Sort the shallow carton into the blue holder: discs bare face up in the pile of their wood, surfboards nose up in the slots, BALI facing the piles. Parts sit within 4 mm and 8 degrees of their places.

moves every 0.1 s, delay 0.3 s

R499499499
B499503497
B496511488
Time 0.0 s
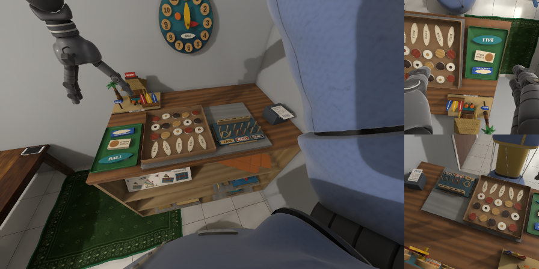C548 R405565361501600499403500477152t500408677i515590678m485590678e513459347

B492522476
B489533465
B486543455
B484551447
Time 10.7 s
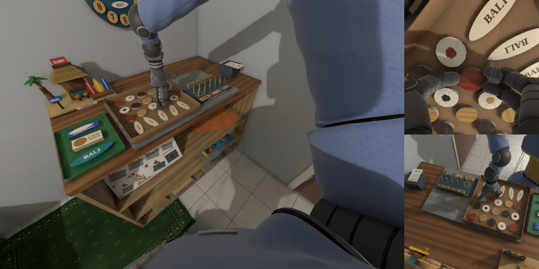C548 R447604405500600500494500400039t500468659i515529659m485532660e539471362

R499488498i500498500
R500477499
R501464500500499500500
R508458503500495500500e506479485
R519460509500488500500e515484489
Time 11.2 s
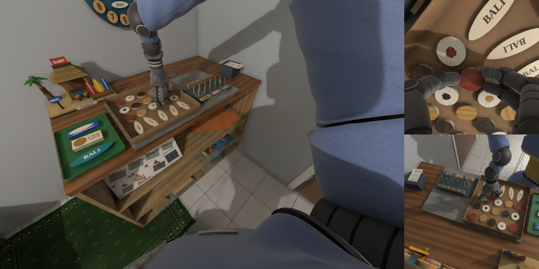C548 R447601405500600500494500400037t500469659i515527659m485532661e540468360

R530471515500481500500e525496498
R538486521500476500500e531507507
R542496523500473499500e533513511
R542499522500472499500e531514510
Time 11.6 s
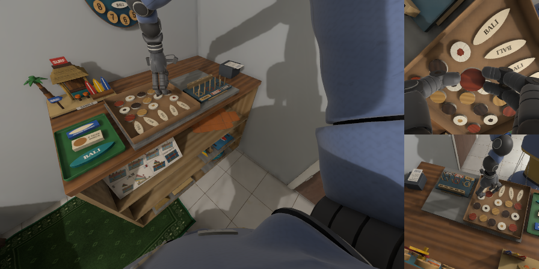C548 R453585408500600500507500400037t500469659i515526659m485532661e548461356

R541498521501473499500e530515509
R541498521501473499500e527510504
R541499521501473499500e525509503
R541499521501472499500e524510503
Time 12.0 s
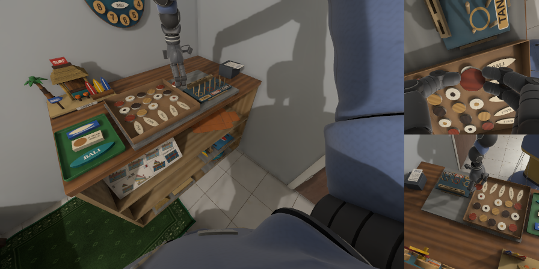C548 R468583417499600499541500409037t500469659i515526659m485532661e559465358

R542499521500472499500
R541499521500474499500m500492496e519506501
R538500519501478499500e521511503
R535504517501483499500e518511503
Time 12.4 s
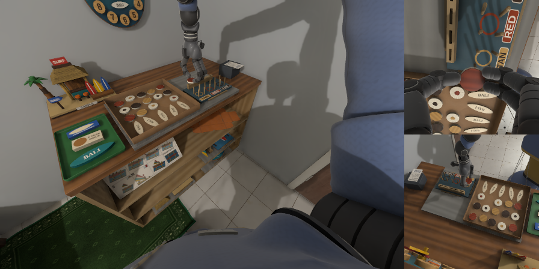C548 R489583428499600500578500437037t500469659i515526659m485532661e574469358

R529505514501490499500
R520504510500496499500
R511503505
R504501501
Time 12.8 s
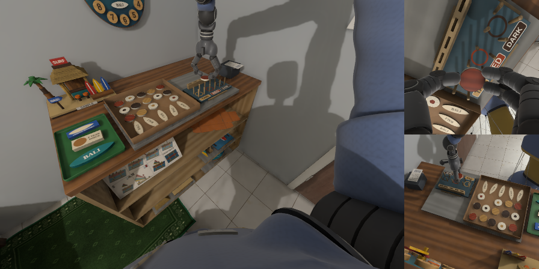C548 R505585436499600500593500463037t500469659i515526659m485532660e582472358

R500498499501500500500m500492497
hold
hold
R499499499
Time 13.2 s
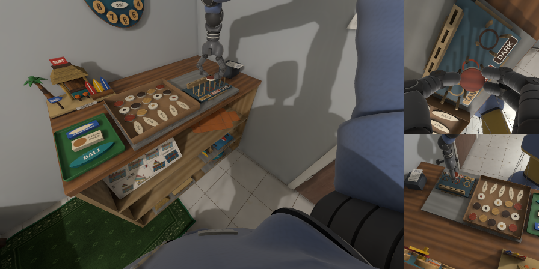C548 R510586438500600499593500464037t500469659i515526659m485532660e584473359

R499500499
R498502499
R497504499500501500500
R497506499
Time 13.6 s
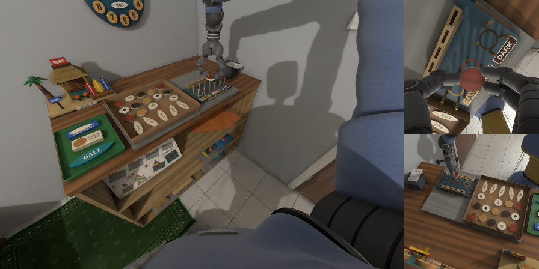C548 R510586438500600500593500464037t500469659i515526659m485532660e584473359

R497507499500502500500
R498511499
R499515499
R499519499e503518510
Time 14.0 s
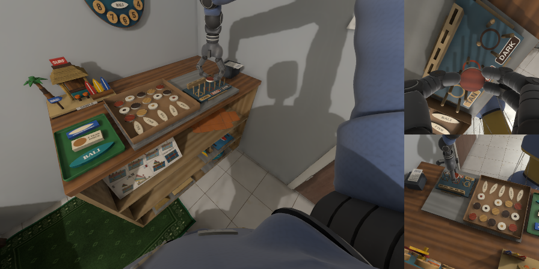C548 R509589438500600500593500463037t500469659i515526659m485532660e583475360

R499521499e506525513
R500519499e506523511
R500515499
R499507499
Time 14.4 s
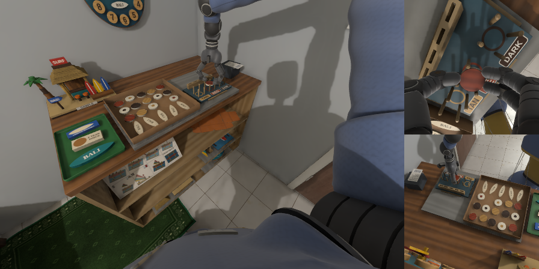C548 R508596438500600500593500462037t500469659i515526659m485532660e585481364

R499501499
hold
hold
Rt500503499m500496499
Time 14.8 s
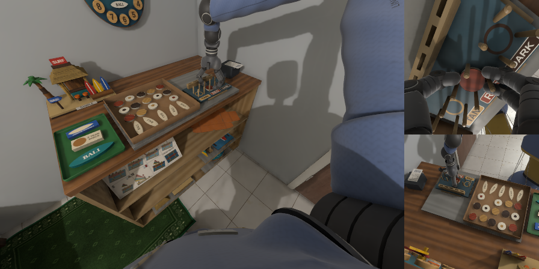C548 R509602438500600500593500462037t500469659i515526659m485532660e586484365

Rt500501500i500501500m500499500
Rt500498500i500502500m500502500
Rt500497500i500503500m500503502
Rt500495500i500504500m500505504
Ri500504500m500504504
Ri500505500m500501501
hold
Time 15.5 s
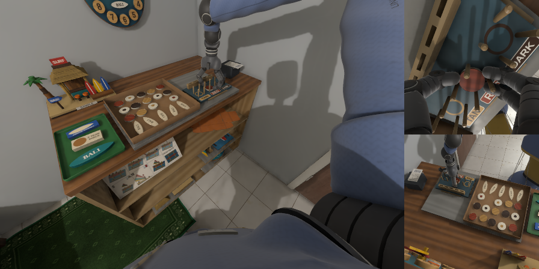C548 R509602439500600500593500462042t500467659i515528659m485534661e586484365

Rm500500499
hold
Rm500499499
Ri500501501m500499498
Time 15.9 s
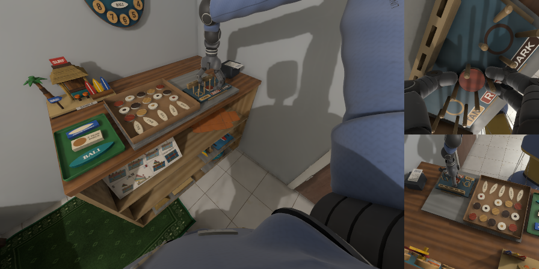C548 R509602439500600500593500462048t500464659i515534659m485536663e586484365

Rm500499498
R499494498
R499488498
R499480499
R499472499
R497468497
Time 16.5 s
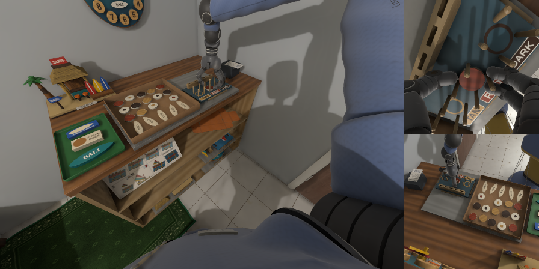C548 R509600438500600500593500462048t500464659i515535660m485535660e586483364

R492467493
R482474487
R469486480500499499500
R460496475e480496503
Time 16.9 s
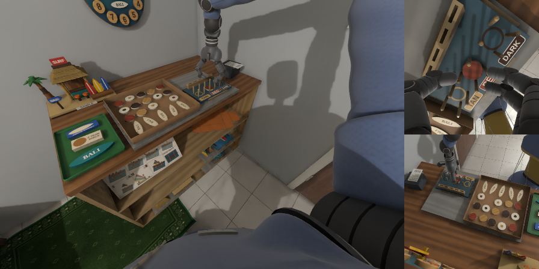C548 R507588437499600500593501462048t500464659i515535660m485535660e585477361

R457502472500499500500e479498504
R457504471e479501505
R457504471e478503506
R457504471499499500500e477504507
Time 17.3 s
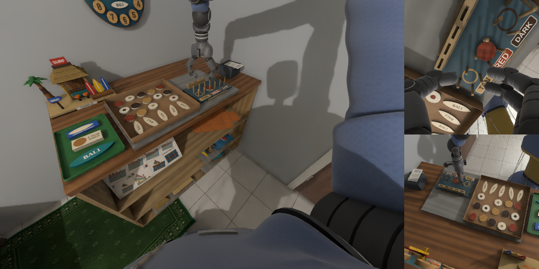C548 R492585428500600500593500464048t500464659i515535660m485535660e577474361

R457503472e475503506
R457504472500499501500e474503505
R457504471500499501500
R457504471
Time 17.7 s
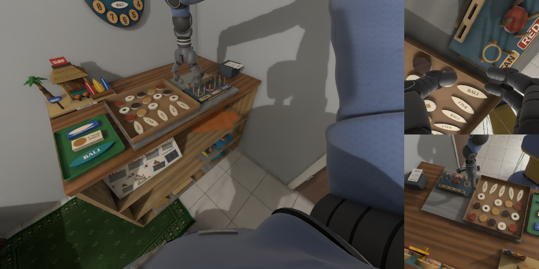C548 R473587416501600500593499465048t500464659i515535660m485535660e567474363

R457504471500499500500
R456504470
R457504471
R457504472499499501500e467504501
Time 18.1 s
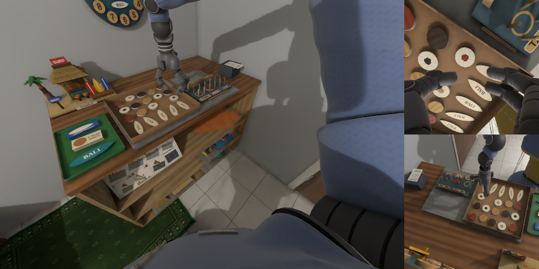C548 R455589404500600500594500466048t500464659i515535660m485535660e554475365

R457505472
R460506473500499501500
R464508475
R472509481
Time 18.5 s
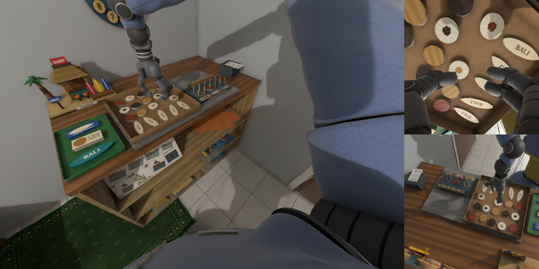C548 R439591394500600500594500467048t500464659i515535660m485535660e543476365

R481508487
R489504492
hold
R499499499
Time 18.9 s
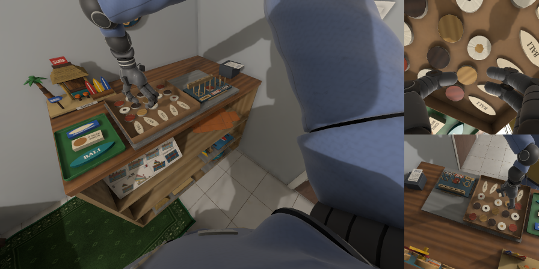C548 R424596384500600500594500467048t500464659i515535660m485535660e529479365

hold
R499500499
hold
hold
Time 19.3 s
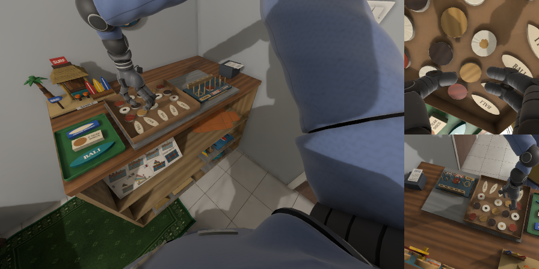C548 R423596384500600500594500467048t500464659i515535660m485535660e528480366

R499503499
R499507499
R499512499
R499514500
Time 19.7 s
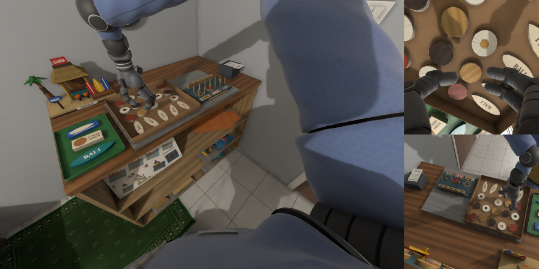C548 R423597384500600500595500467048t500464659i515535660m485535660e528480366

R499513500
R499510499
hold
hold
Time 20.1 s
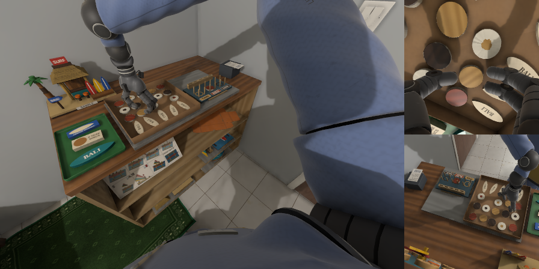C548 R423603384500600500595500467048t500464659i515535660m485535660e527483368

R500499499
hold
hold
hold
Rt500505500i500495500m500495500
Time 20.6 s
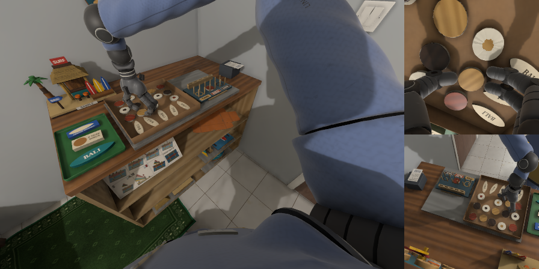C548 R423604384500600500595500467048t500464659i515535660m485535660e527484368

hold
Ri500495500
Rt500502499i500499500m500499500
Rt500503498i500499499m500498499
Rt500505497i500498498m500496498
Rt500506497i500497498m500495498
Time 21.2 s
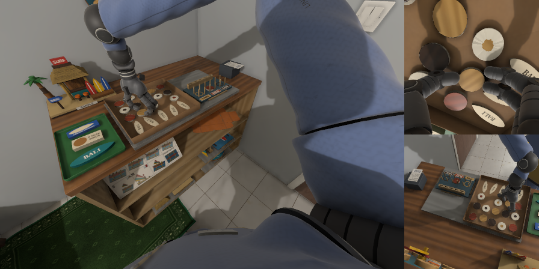C548 R423604384500600500595500467040t500468660i515530660m485531661e527484368

Rt500506498
R499495499i500498500m500493498
R499488499
R501476499e501486493
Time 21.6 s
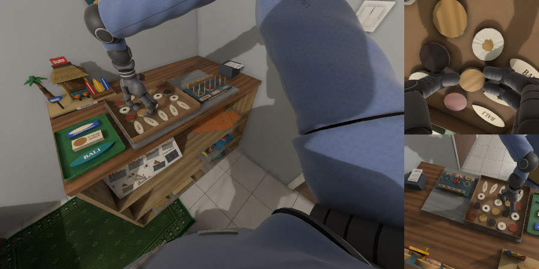C548 R423604384500600500595500467039t500469658i515528659m485532660e527484368

R504463501i500499500m500492497
R512459506
R525467514
R537479522500501499500
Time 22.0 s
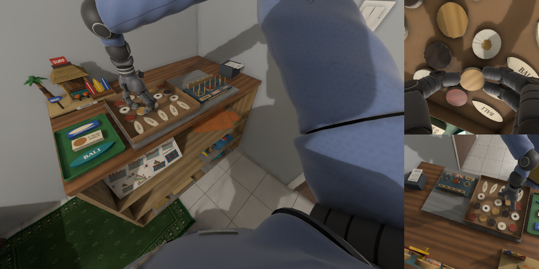C548 R423598384500600500595500467037t500469659i515527659m485533661e529478365

R543490525
R545497526500501500500e536499502
R546499526500501500500
R546499525
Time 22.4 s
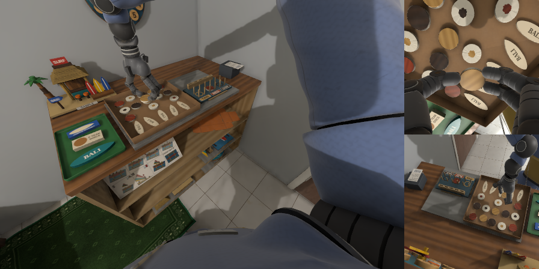C548 R433586390500600500594500467037t500469659i515527659m485533661e538474364

R545498526500501499500
R545498526
R545498526501501499500e531501498
R546499526501501499500e530501497
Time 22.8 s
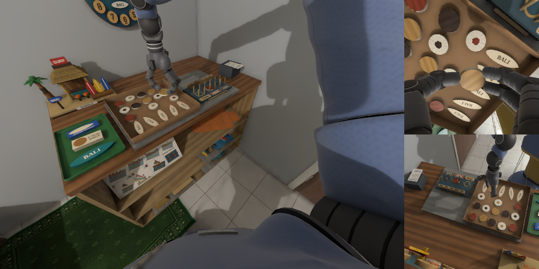C548 R456585403499600500594501466037t500469659i515527659m485533661e558474364

R546499525e529503498
R543501524500501500500e526505499
R538503522
R530505517501501499500
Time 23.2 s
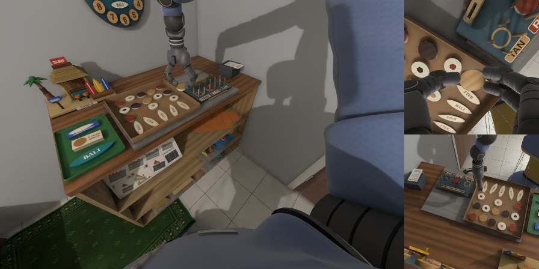C548 R473585413500600500593500464037t500469659i515527659m485533661e569474363

R521505511
R510503505
R504500502
hold
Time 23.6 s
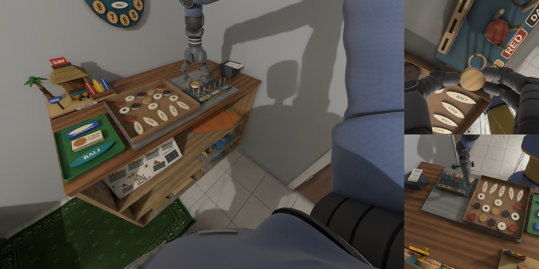C548 R491588423500600500593500463037t500469659i515527659m485533661e580476362

R499499498
R499499498
hold
R499499499
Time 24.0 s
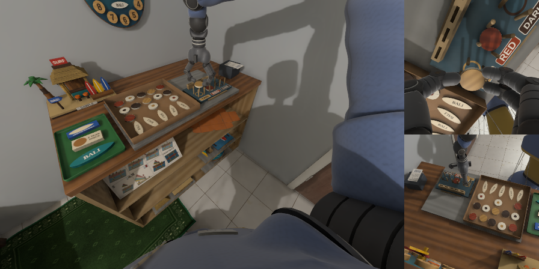C548 R493589425500600500593500463037t500469659i515527659m485533661e581476362

R498502499500501500500
R498505500
R498511500
R499516499
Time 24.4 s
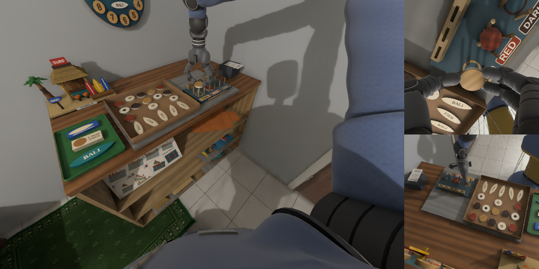C548 R493589424500600500593500463037t500469659i515527659m485533661e581476362

R500519499
R500519499t500505499i500498499
R499518499
R499514499
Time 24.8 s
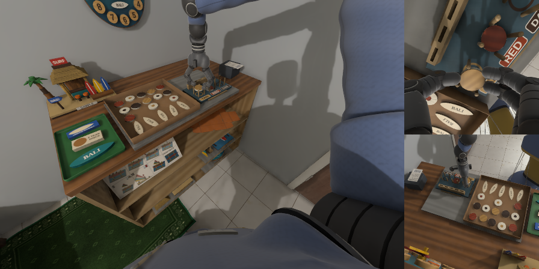C548 R493596425500600500593500462037t500469659i515527659m485533661e581480364

R499507499e498505503
Re498501501
hold
hold
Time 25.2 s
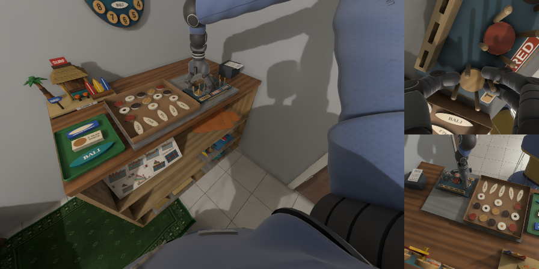C548 R493602425500600500593500462036t500469660i515525658m485532660e581484366

Rt500503499m500496499
Rt500500501m500499500
Rt500498500i500502500m500501500
Rt500497500i500503500m500503502
Rt500495500i500505500m500505504
R499499498i500505501m500504505
Ri500505501m500503503
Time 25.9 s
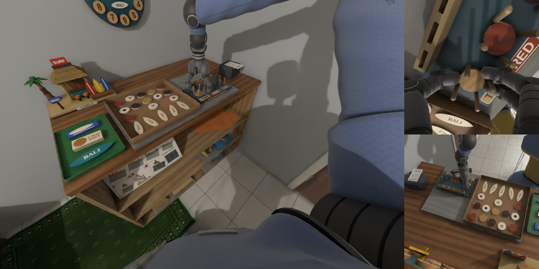C548 R493602425500600500593500462039t500468660i515525657m485533660e580483366

Ri500504501m500501501
hold
Rm500502501
hold
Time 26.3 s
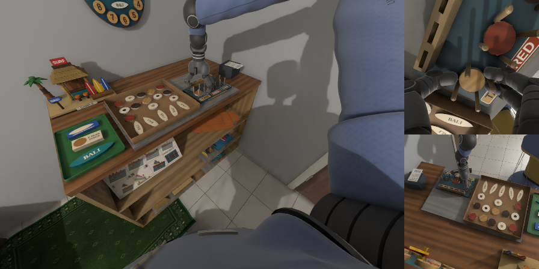C548 R493602425500600500593500462046t500464660i515531658m485536663e580483366

hold
R499492499
R499484499
R499474498t500500499i500501501m500499498
R498468498i500502501m500497496
R489469495i500502501
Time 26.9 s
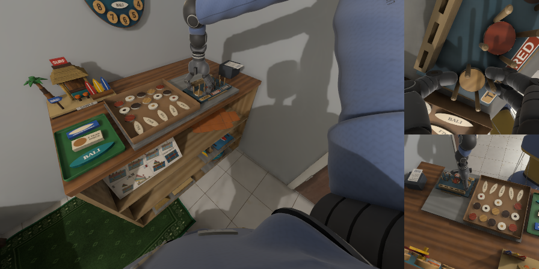C548 R493601425500600500593500462048t500464660i515532658m485537664e581482365

R476475491i500502501
R463488487500501500500i500501501e471494502
R453499484
R450504483
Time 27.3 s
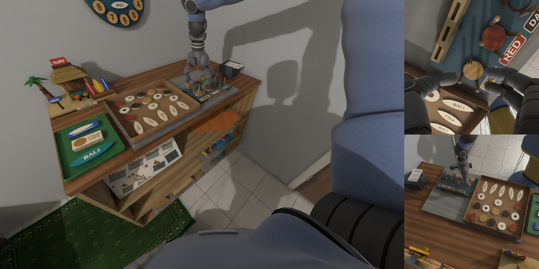C548 R489588424500600501593501462047t500464659i515534659m485535661e577476363

R449504483
R450503483500501500500
R450503482
R449504481e459505503
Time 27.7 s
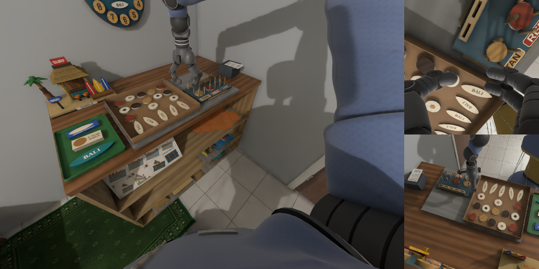C548 R470588417500600500592500461048t500464659i515534660m485534660e562476365

R450503482e459505502
R450503482e458507501
R449504483e457508500
R450504483500501501500
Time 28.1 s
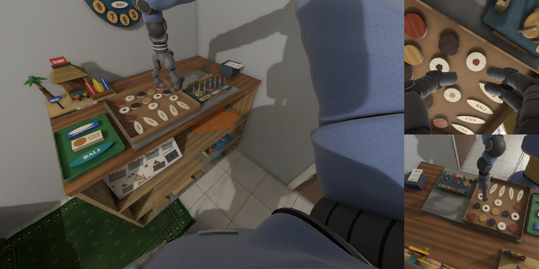C548 R448590410501600500592500461048t500464659i515534660m485534660e544477366

R450503482
R456506484
R461509486
R471509490
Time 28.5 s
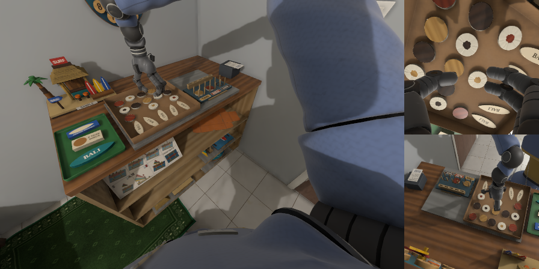C548 R427592404500600500592500460048t500464659i515534660m485534660e525480365

R481506493
R492503496
hold
R500499499
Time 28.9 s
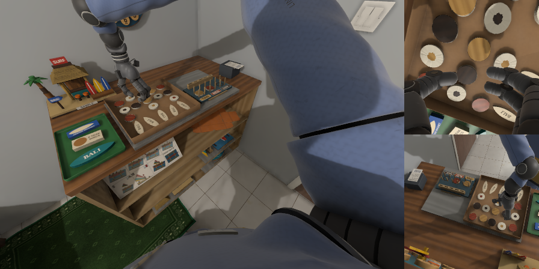C548 R412596399500600500591500460048t500464659i515534660m485534660e514484364

hold
hold
R499503499
R499508499
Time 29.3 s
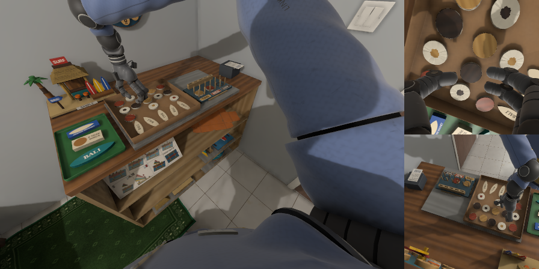C548 R411596398500600500592500460048t500464659i515534660m485534660e514484365

R500513499
R500514499
R499513499
R499509499
R500505499
